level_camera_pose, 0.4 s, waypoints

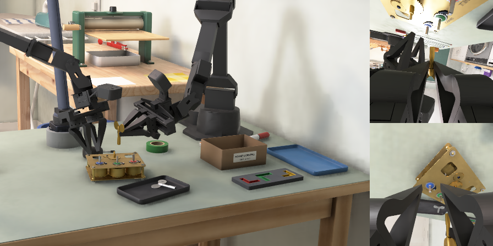R -200 437 1413, 29 94 -16, 49 0 87, 30. L -132 392 1412, -81 27 -52, 57 13 -81, 7. Camera 1248, 1 25 97, 100 -4 0
R450609603529594484549500587030 L467598603419527448557513419007

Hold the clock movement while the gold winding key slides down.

L467600604425530442562501421000
